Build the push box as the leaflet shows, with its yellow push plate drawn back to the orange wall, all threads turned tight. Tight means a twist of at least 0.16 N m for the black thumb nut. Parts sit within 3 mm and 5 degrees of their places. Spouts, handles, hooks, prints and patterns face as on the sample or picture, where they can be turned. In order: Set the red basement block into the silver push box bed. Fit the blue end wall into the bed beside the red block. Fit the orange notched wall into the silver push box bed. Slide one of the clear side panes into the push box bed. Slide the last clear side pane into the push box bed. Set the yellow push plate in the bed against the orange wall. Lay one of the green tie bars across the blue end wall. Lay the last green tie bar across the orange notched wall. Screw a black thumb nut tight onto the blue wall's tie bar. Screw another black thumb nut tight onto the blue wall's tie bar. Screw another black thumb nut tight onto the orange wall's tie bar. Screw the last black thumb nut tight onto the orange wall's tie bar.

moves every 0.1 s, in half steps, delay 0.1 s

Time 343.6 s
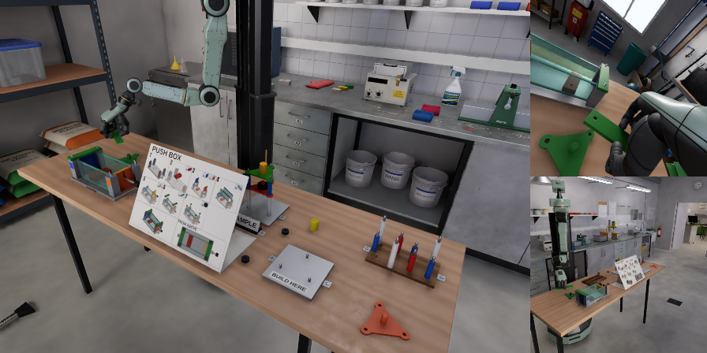C530 R329659614499600500418499442015t522533629i523579630m508554575r487552567e434617656

R524484452500464498500
R524484450498464498500
R524486450498464498500
R524486452498464498500
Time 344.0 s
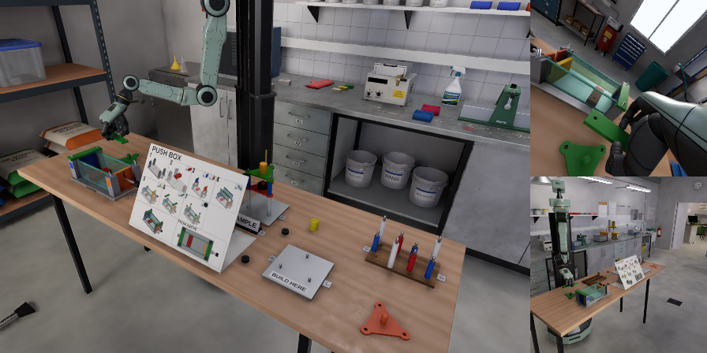C530 R335656601499600499440499420015t522533629i523579630m508554575r487552567e430617654

R522486450498464498500
R524486450500464498500
R524486450500464500500
R524486450498464500500
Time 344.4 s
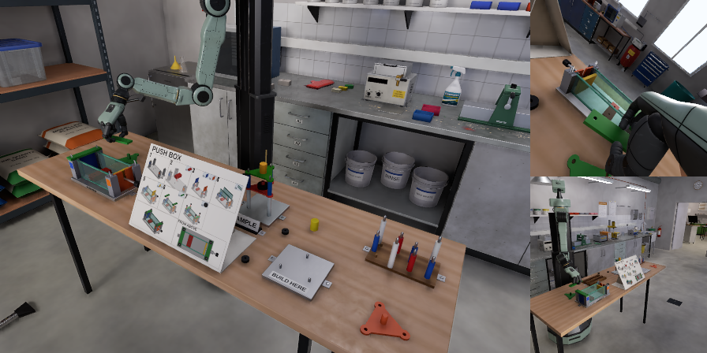C530 R340653591500600499462499407015t522533629i523579630m508554575r487552567e426616652

R524486450498462498500
R522486452500462498500
R522488450500464498500
R524488450498464498500
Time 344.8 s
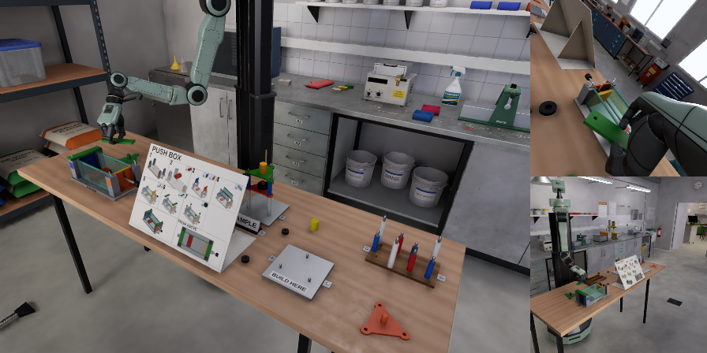C530 R346650579501600499494499400015t522533629i523579630m508554575r487552567e418613646

R524486450498464498500
R524486450498464498500
R524488450498464500500
R522490450500464500500
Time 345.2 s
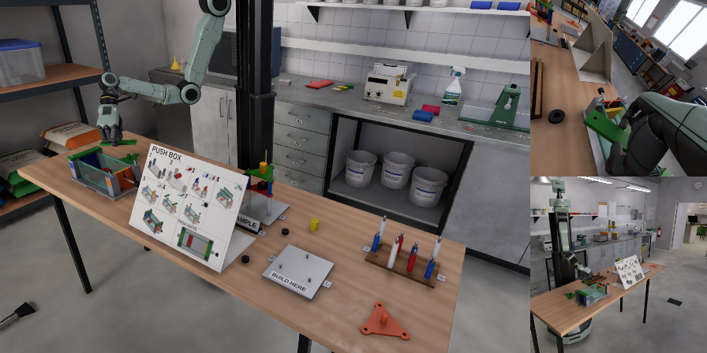C530 R351647569501600499519499402015t522533629i523579630m508554575r487552567e413611641

R522490448500464498500
R522490448498464498500
R522490450498464500500
R522492450498464500500
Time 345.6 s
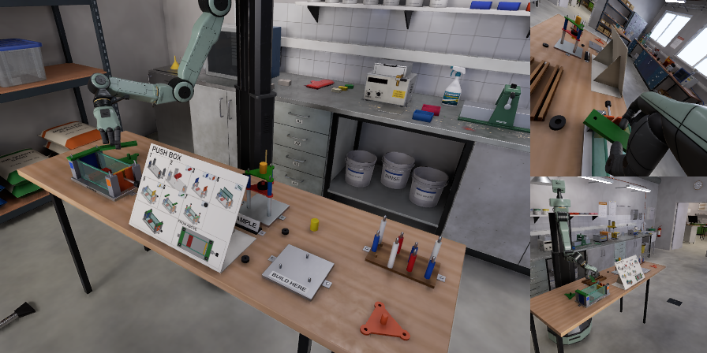C530 R356645556502600499549498413015t522533629i523579630m508554575r487552567e405604630

R522494450498464498500
R520494450498466498500
R520496452498466500500
R520502454500468500500
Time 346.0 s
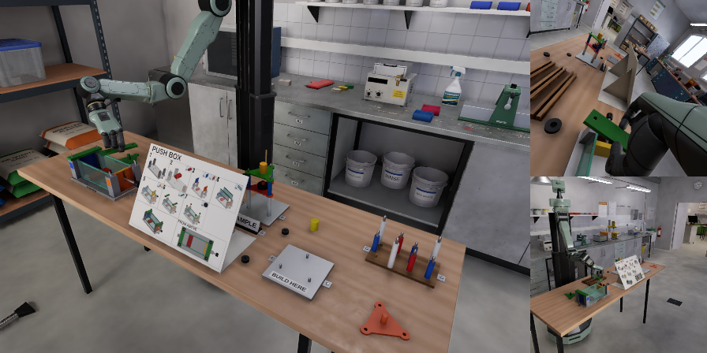C530 R361644545503600499571497429015t522533629i523579630m508554575r487552567e399597619

R518510456500470500500
R516520458498472500500
R514530470498480500500
R506536486498490500500
